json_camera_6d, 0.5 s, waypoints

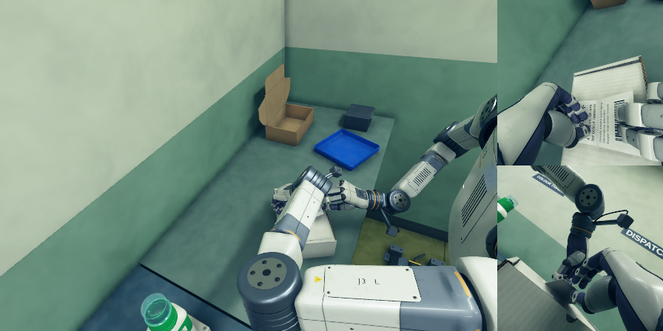R 223 122 867, -86 29 42, -51 -58 -63, 8, tips 15 35 124, 23 58 125, 6 58 125, -10 43 57, -22 41 52. L 139 144 884, 13 79 61, 52 47 -71, 8, tips 15 -34 124, 21 -56 125, 4 -58 125, -13 -60 122, -28 -62 109. Base. Camera 1564, -9 -76 -64
{"right": {"position": [0.223, 0.122, 0.867], "rotation": [-0.063, 0.760, -0.647, -0.511, -0.581, -0.633], "gripper": 0.008, "thumb": [0.015, 0.035, 0.124], "index": [0.023, 0.058, 0.125], "middle": [0.006, 0.058, 0.125], "ring": [-0.010, 0.043, 0.057], "little": [-0.022, 0.041, 0.052]}, "left": {"position": [0.139, 0.144, 0.884], "rotation": [0.842, -0.408, 0.354, 0.525, 0.466, -0.712], "gripper": 0.008, "thumb": [0.015, -0.034, 0.124], "index": [0.021, -0.056, 0.125], "middle": [0.004, -0.058, 0.125], "ring": [-0.013, -0.060, 0.122], "little": [-0.028, -0.062, 0.109]}, "base": [0.000, 0.000, 0.000]}

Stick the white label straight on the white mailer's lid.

{"right": {"position": [0.248, 0.120, 0.868], "rotation": [-0.063, 0.759, -0.648, -0.512, -0.582, -0.632], "gripper": 0.019, "thumb": [0.015, 0.028, 0.124], "index": [0.024, 0.062, 0.125], "middle": [0.007, 0.063, 0.125], "ring": [-0.010, 0.042, 0.063], "little": [-0.022, 0.040, 0.058]}, "left": {"position": [0.141, 0.151, 0.888], "rotation": [0.842, -0.406, 0.355, 0.523, 0.456, -0.720], "gripper": 0.017, "thumb": [0.015, -0.035, 0.125], "index": [0.022, -0.068, 0.127], "middle": [0.003, -0.064, 0.128], "ring": [-0.013, -0.060, 0.121], "little": [-0.028, -0.062, 0.109]}, "base": [0.000, 0.000, 0.000]}
